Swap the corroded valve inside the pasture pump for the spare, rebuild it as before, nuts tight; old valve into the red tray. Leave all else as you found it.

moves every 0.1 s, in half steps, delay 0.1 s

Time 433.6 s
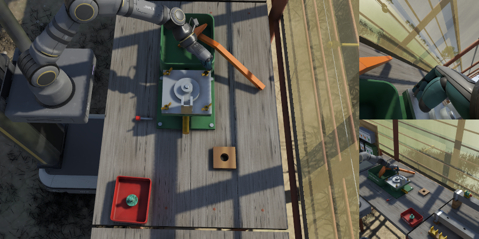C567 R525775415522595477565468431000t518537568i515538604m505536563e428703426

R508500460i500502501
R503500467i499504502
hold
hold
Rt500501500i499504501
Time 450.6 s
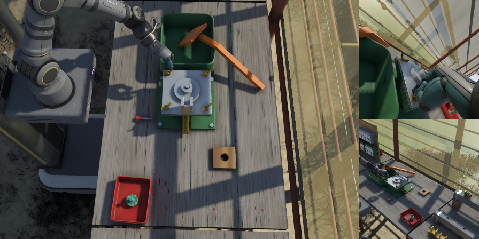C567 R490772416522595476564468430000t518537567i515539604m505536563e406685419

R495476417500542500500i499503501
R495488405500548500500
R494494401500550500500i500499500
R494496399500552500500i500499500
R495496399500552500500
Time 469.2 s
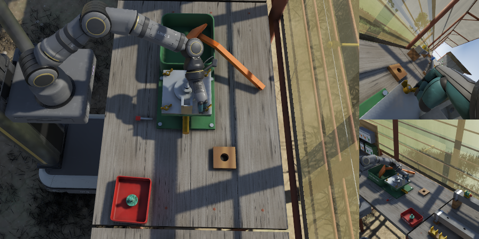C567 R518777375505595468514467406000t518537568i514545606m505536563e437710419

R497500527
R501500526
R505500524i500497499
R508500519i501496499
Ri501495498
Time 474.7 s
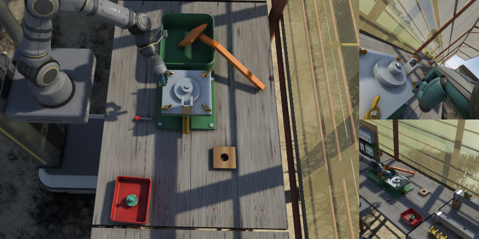C567 R486768393512595470533468411000t518537568i515539604m505536563e408685417

R511516426500542500500
R509532443500532500500
R505546464500520500500
R504550481
R510540488
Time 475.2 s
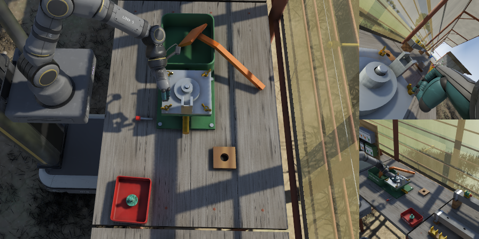C567 R488773383505595468514468406000t518537568i515540605m505536563e416690420

R516524489
R521510483
R518504478
R514502477
R511500473i499503501
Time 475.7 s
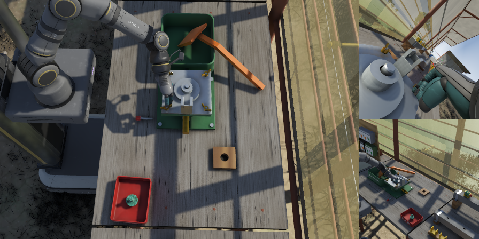C567 R490776381505595468514468406000t518537568i515538604m505536563e419693421

R505500473
R501500473i499505502
R495500476
R494500481
R494500483i499506502
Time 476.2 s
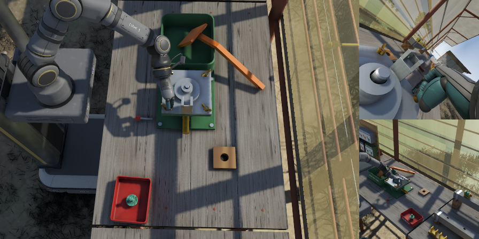C567 R491777377505595468514468406000t518537568i515535603m505536563e420693420

Ri498509503
Ri498511504
Ri498512504
hold
Ri498511504
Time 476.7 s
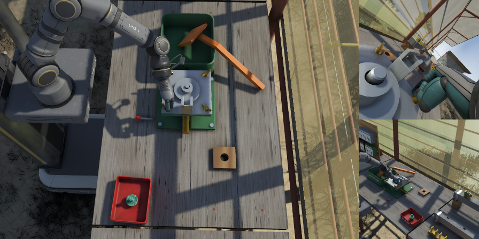C567 R491777376505595468514468406000t518537568i516534602m505536563e420693420

R498498492i498512504
R502488498i497513504
R505472505i497514504
R511448512498496500500i497514504
R516428519498490500500i497513503
R531416532500476500500i498512503
R549416549500466500500i500501500
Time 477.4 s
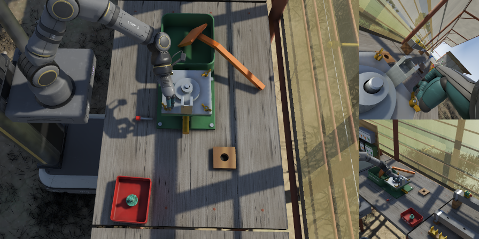C567 R492769378506594468517467407000t518537568i514546606m505536563e416690418

R564440564500456500500i501495499
R577468576500452500500
R585502585500450500500i501496499
R592522589500450500500i500497499
R592534591500450500500
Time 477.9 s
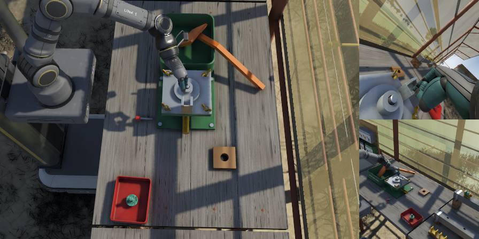C567 R505761391514595471542467415000t518537568i514542605m505536563e417690420

R592540589500452500500
R575550574502460500500
R556558554502470500500
R533562532502480498500
R515560515
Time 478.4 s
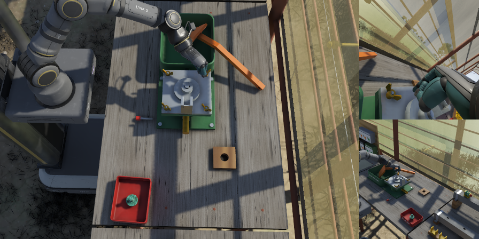C567 R520770406521595476563468429000t518537568i514541605m505536563e424698425

R500544508
R487526507
R480510512500500500500
R481502516
R484500520i500499500
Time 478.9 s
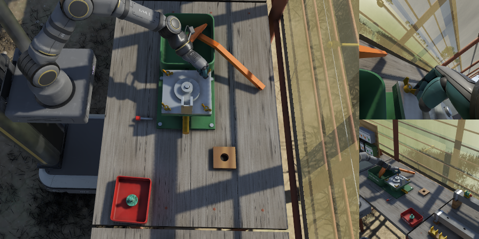C567 R520776409523594476565467431000t518537568i514542605m505536563e424699427

R488500523i500498500
R493500524i501495499
R499500523i501496499
R502500520
R504500520i501494498
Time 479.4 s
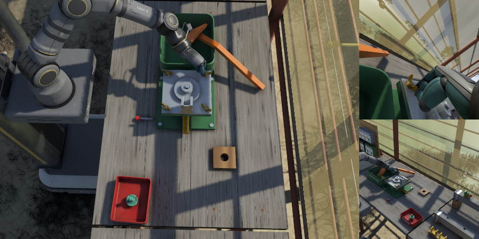C567 R519776412522594476565467431000t518537568i514546606m505536563e423700428

R506500517i501493498
R505500515i501491498
Ri502490497
Ri502489497
Ri502489497
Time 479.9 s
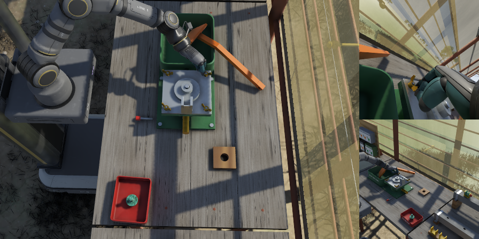C567 R519776412522594476564467431000t518537568i513546606m505536563e424700428

Ri502488496
Ri502488496
Ri502487495
Ri502486495
R502494508
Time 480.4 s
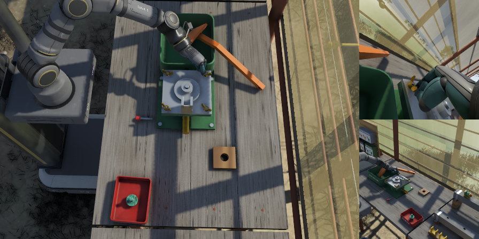C567 R519776412522594476564467431000t518537568i514545606m505536563e424700428

R498484498
R497464495i503485494
R495444497i503485494
R498434500
R500438502
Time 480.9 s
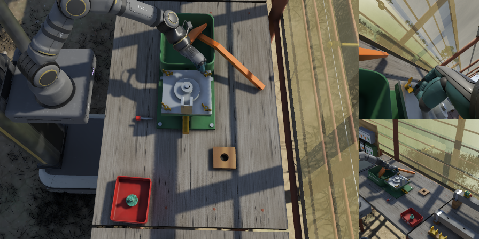C567 R518772412523594476565467431000t518537567i515535603m505536563e421697426

R500456498i500502501
Ri499505502
R500488498i499506502
Ri500502501
Ri500501500
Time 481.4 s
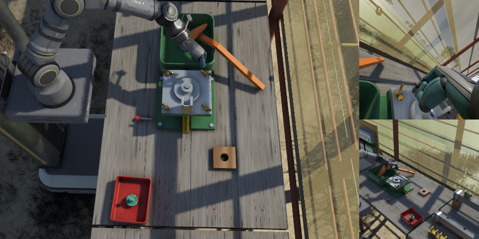C567 R518765412523594476565467431000t518537568i515538604m505536563e420694424

hold
hold
Rt500501503i499506502m500500501
Rt499498517i498520505m500502513
Rt497482533i498536504m499515532
Rt496458532i503543499m498542539
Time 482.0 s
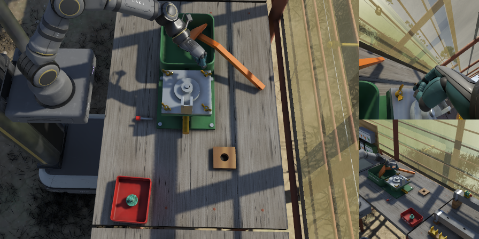C567 R518765412523594476565467431000t517534585i513555608m505538578e420695424

Rt496456518i503531497m499549527
Ri502519496m500532511
Rt499486498i502509497m500518500
hold
Rm500506500
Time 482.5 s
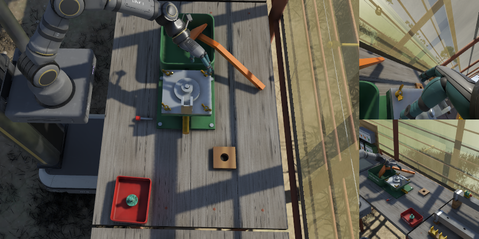C567 R518765412523594476565467431081t513490603i517586605m503587605e420695424

Rt500507501i501499500m500496500
R504500501500492502500t500513501i501493500m500489500
R507502507499484504500t500516501i500491500m500488500
R513502512497472505500t500513500i500492499m500488500
R518504517495462507500t500506500i500492499m500488500
R522504520493456507500t500505500i500492500m500495500
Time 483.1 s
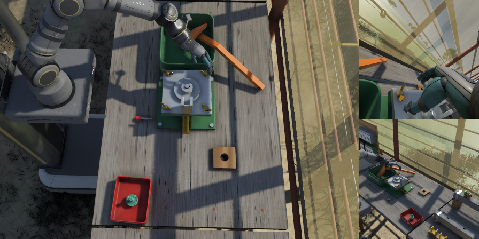C567 R519765413523595477571468438055t513507604i518575606m503574605e419694424

R523504522494452509500i500495500m500496500
R523506524494450509500t500503500i500499500m500499500
R523506524494450509500t500507500i500498500m500497500
R525506523494450509500t500501500i500499500m500499500
R525504523494450509500t500504500i500495500m500498500
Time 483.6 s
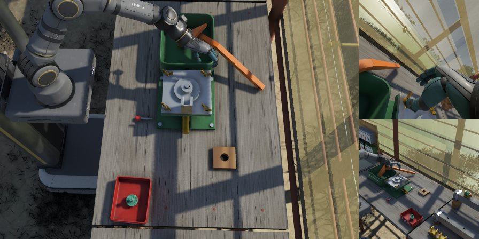C567 R524766418524595480589471464043t513513604i518569605m503568605e420693421

R525504523494450509500t500498500i500499500m500499500
R523504522494450509500t500498500m501500500
R523506522494450509500m500501500
R523504522493450507500i500501500
R525506523493450507500
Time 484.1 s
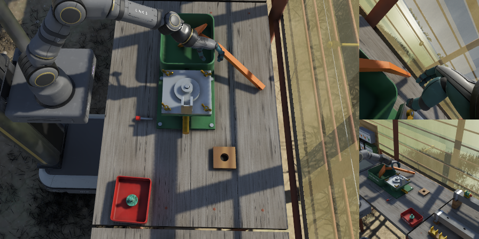C567 R528768423523596484597476496043t513512604i518567605m504568605e424693414

R525506523493450507500
R525504523494450509500
R525504523494450509500
R525502521496450509500
R525502523496450509500
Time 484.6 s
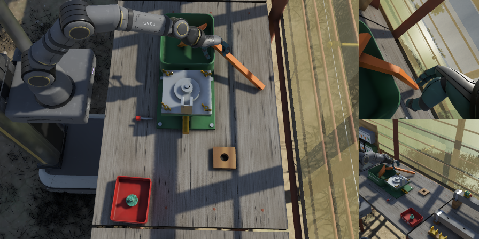C567 R533769428522597486594483529044t513512604i518567605m503568605e431697401

R525502523496450509500
R525500523495450507500
R525502523493450507500
R525502521493450507500
R525506521494450509500
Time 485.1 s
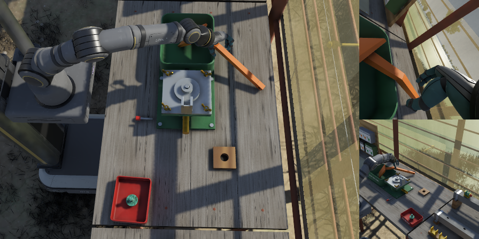C567 R537770432520597489583489555044t513512604i518567605m503568605e438705391

R522510520496454509500
R517520515497462507500
R513530512497472505500
R507526507498482502500
hold
